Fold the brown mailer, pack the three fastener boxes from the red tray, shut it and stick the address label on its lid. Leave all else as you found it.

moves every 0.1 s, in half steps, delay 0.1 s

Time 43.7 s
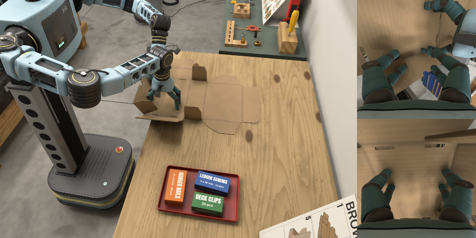C547 R481705460500600500402500518098t518443631i519557631m481558631r481443631e429638405 L473692485491577437489436424064t519540631i519459631m481469631r481540631e440658586

Rt500501500 Lm500492500
Lm500493500
Lm500494500
Rr500502500 Lm500495500
Rm500495501 L506500502500498500500
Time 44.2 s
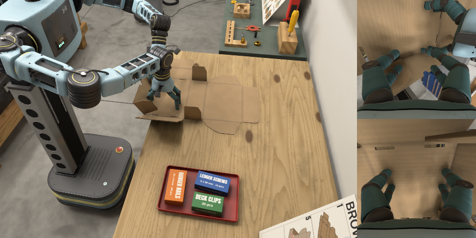C547 R481705460500600500402500518098t518443631i519557631m481558631r481443631e429638405 L473692485491577437489436424064t519540631i519459631m481460631r481540631e440658586

Rt500500501 L531496522497490500500
L556490548494482501500
L565486582494478501500m500499500
Rt500501500m500496501r500501501 L558488609494478501500m500500499
L535494634m500502500
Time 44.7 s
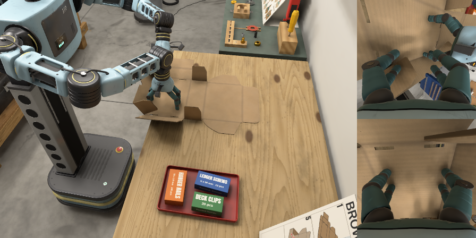C547 R481705460500600500402500518098t518442632i519557631m481557631r481443631e429638405 L479691492495575434494434425064t519540631i519459631m481457631r481540631e438656590

L510498653
L491502663m500502500
L483504667
L483508667m500501500
Ri500497501r500500501 L482516658502500501500
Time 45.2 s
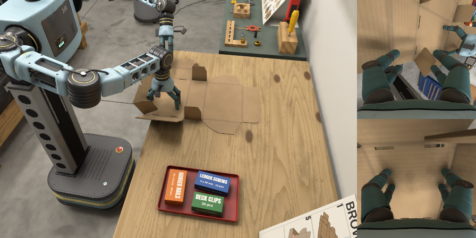C547 R481705460500600500402500518098t518443631i519557631m481557631r481443631e429638405 L482690522500574433499433426064t519540631i519460631m481459631r481540631e423646607

Rr500499500 L488546619
L492576571
L495590519
Rt501501500 L495582481
L492556452e517532485
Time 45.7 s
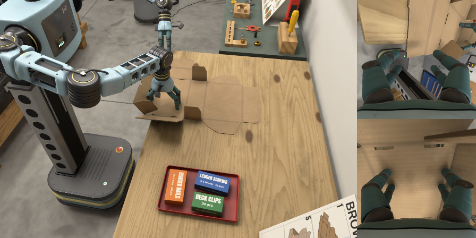C547 R481705460500600500402500518098t518443631i519557631m481557631r481443631e429639405 L479700544500574433500433426064t519540631i519460631m481460631r481540631e414638613

L492522437
Ri500498501 L494474444
L494432459
L497402472
L496390471
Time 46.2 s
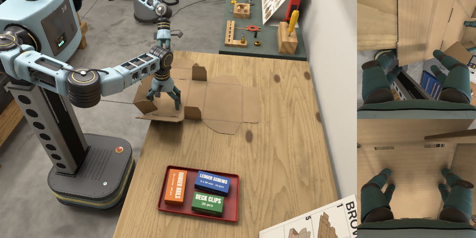C547 R481705460500600500402500518098t519443631i519557631m481557631r481443631e429638405 L478703535500574433500433426064t519540631i519459631m481460631r481540631e416642611

Rt499500500r500499500 L493388458i500501501
L490394443
L486404429i500502501
L484414415i500503500
Rr500498500 L483428404i500504500
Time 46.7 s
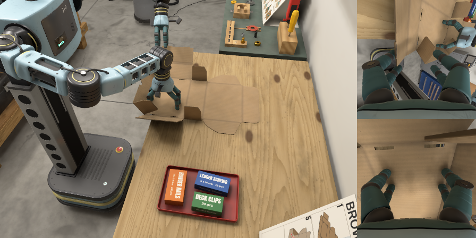C547 R481705460500600500402500518098t518442631i519557631m481557631r481443631e429638405 L477681526500575433500433425066t519540631i519457631m481460631r481540631e418638611

Rt500501500 L481442394i500504500
Rm500497500 L479460387i500504500
Ri500499501 L483472391500498500500t500494500i500501500m500506500r500494500
L510470444507480501500t500488500i500499500m500512500r500488500
L542460503514460501500t500488500m500512500r500488500
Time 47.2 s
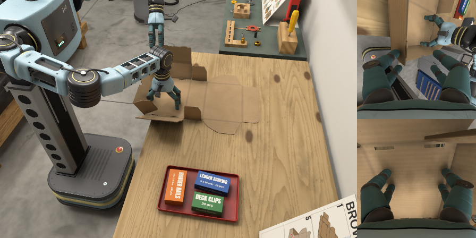C547 R481705460500600500402500518098t518443631i519557631m481557631r481443631e429638406 L473670506500575434500434425063t519538631i519460631m481461631r481539631e430645602

Rm500498501 L567456544519438505500t500493500i500501500m500508500r500492500
L581460553524424509500t500498500i500511500m500505499r500495499
Rt500500501 L586478534523408513500
R498516499m500499501r500497500 L586496508523398516500t500495499i500515498m500508498r500492498
R500498500 L584512486522390518500t500493498i500512498m500509498r500491498
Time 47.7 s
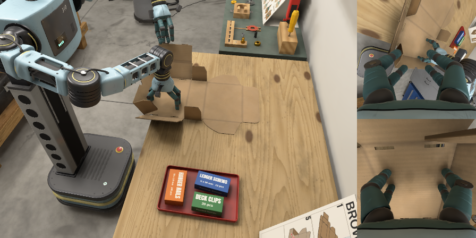C547 R481705460500600500402500518098t518443631i519557631m481556631r481443631e429638406 L485663510520583448534445424046t519527631i519465631m481473630r481527631e435642599

R502478507 L581520473520386519500t500492498i500511498m500510498r500490498
R510474532 L576522467512384520500t500501501i500503501m500498502r500502502e571494398
R516478557r500501500 L571522467504384521500t500494499i500512498m500510498r500490498
R517494568t500503501i500495501m500494501r500508502 L561522472488386521500t500504502i500499502m500494502r500506502
R517510565t500499499i500502499m500502499r500501500 L556524476474390520500i500497501
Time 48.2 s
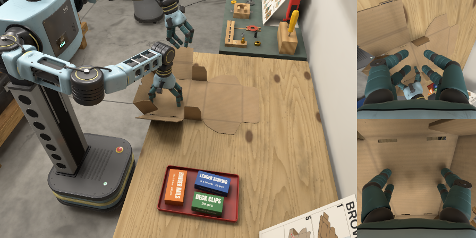C547 R483703464500600500402500518097t518443632i519556632m481555632r481441631e430637409 L503666507534592480587461468026t519521630i519478630m481481630r481519630e449641581

R511528543t500502500i500496500m500496500r500505501 L552526478459392516500m500492502
R505540522t500506501i500491501m500491501r500510502 L549528478451396512500
R499534507t500499499i500502499m500503499r500499499 L545526480446398510500
Rt500497499i500504499m500505499r500497499 L544528481441398509500
Rt500496499i500505499m500506499r500497499 L546530481440398508500
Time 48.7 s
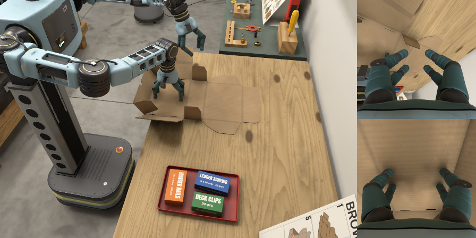C547 R485705472500600500402500518092t518445632i519553632m481553632r481445632e433638418 L513671502536592482586475545032t519524631i519476631m481476631r481524631e452645571

Ri500506499m500507499r500497499 L548532482440400508500
Ri500507499m500506499r500497499 L544538484445410507500
Ri500508499 L540550486454424506500
Rr500496500 L533566491468448505500
Ri500509499m500501500r500496500 L523578493
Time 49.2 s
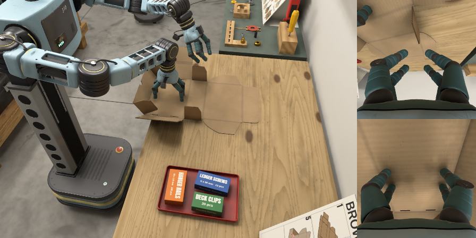C547 R485705472500600500402500518096t519442631i519554631m481559631r481444631e433639418 L522677498546585474538507592033t519524631i519476631m481476631r481524631e450653568

Rr500496500 L517578498
Ri500509499m500499500r500496500 L511568499t500494500i500504500m500505500r500495500
Ri500509499 L507546501
Ri500509499m500498501r500496500 Lt500494500i500505500m500505500r500495500
Ri500509499m500498501r500496500 Lt500494500i500504500m500505500r500495500
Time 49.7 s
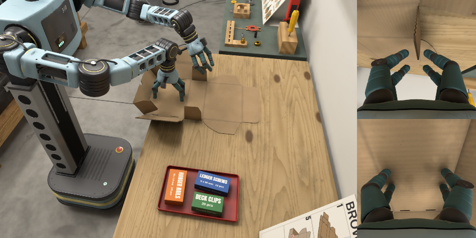C547 R485705472500600500402500518098t519442631i519556631m481560630r481443631e433639418 L526690497548584474526515595026t519520631i519478631m481479631r481521631e448659566

Rm500497501 Lt500494500i500504500m500505500r500495500
Lt500494500i500504500m500505500r500495500
Rt500501500i500502500m500497501 Lt500494500i500504500m500505500r500495500
Ri500499500 Lt500494500i500504500m500505500r500495500
Ri500498500 Lt500494500i500504500m500505500r500495500
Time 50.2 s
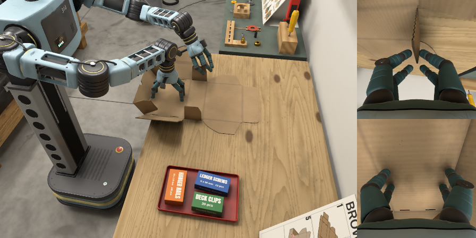C547 R485705472501600501402500518107t519441631i519564630m481559631r481442631e433639418 L526691498548584474527515595011t519511631i519484631m481486631r481514631e448659566

Rt500502501i500497500m500496501 Lt500495500i500504500m500505500r500495500
Ri500496501r500498500 Li500504500m500505500r500495500
Rt500503501i500495501 Li500504500m500505500r500495500
Ri500494501m500495502 Lt500493497i500507497m500507497r500492497
Ri500493501 Lt500482490i500524487m500523486r500477486
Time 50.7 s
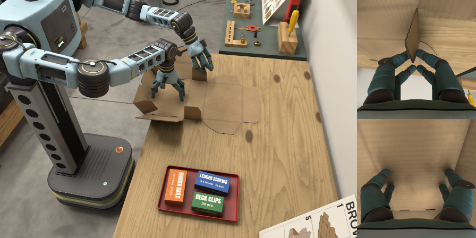C547 R485705472501600501402501518106t519441631i519563630m481559630r481442631e433639418 L526691498548584474527515595001t519506632i519488631m481493631r481507631e448659566

Rt500504501i500493501r500499500 Lt500473482i500536474m500535472r500465472
Lt500472479i500540468m500537467r500463467
Ri500494502m500494502 Lt500473480m500537468r500463468
Rt500504501i500494502r500499500
Rt500505501i500493502m500493502 L498498499t500475483i500538471m500535471r500464471
L490492502t500477485i500536474m500533474r500467474
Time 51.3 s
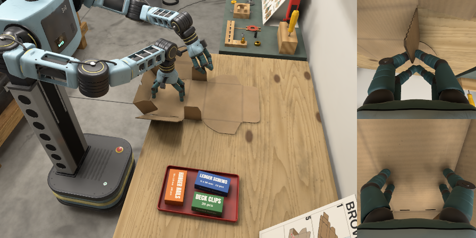C547 R485705472501600501402500518102t519441631i519560630m481559630r481442631e433639418 L526692498548584474527515595000t519502630i519490630m481495630r481505630e448659566

Ri500492502 L479484506t500478486i500534476m500531477r500468476
Rm500492502r500500501 L468478510t500479487i500533478m500530478r500470478
Rt500505501m500492502r500500501 L463478511t500480488i500532479m500529480r500471479
Ri500491503m500492503r500501500 L458482510i500531480m500528480r500471480
Rt500505502m500491503 L456486510t500481488m500528481r500472480
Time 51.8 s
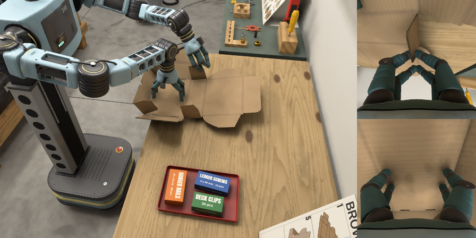C547 R485705472501600500402500518101t519442631i519559630m481559630r481442631e433639418 L522689499549583474527515595000t518503630i519490631m481495630r481505630e447659570

Ri500490503 L454490509r500472481
L451494509t501481489m500527481
Ri500489502 L451500506t501482489i500530480r500473481
Rm500490502 L452504508500500500500
L452510508500500497500
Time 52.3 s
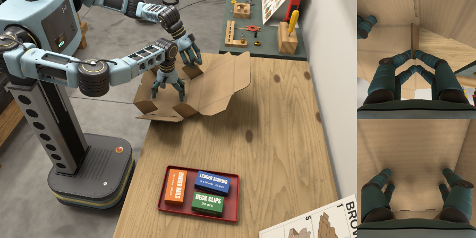C547 R485705473500600500402500518100t519442631i519559631m481559631r481442631e433639418 L513686500549583474527515595000t518502630i519490631m481495630r481505630e444660575

L453514510499500494500
Ri500489502m500490502 L454518509498500490500
L454522509499502486500
L455526507497502485500
Rt499506501m500489503r500502501 L458530507497502485500
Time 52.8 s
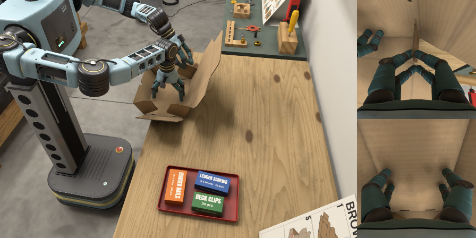C547 R485705473500600500402500518100t519442631i519558631m481558631r481442631e433639418 L505688502555579473527514595000t518502630i519490631m481495630r481505630e439663582

L468534505497500487500
R501520498 L477534502498500490500t501483490m500527482
R501504498m500489502 L487526503
R501486498t500507501
R501466498r500503501
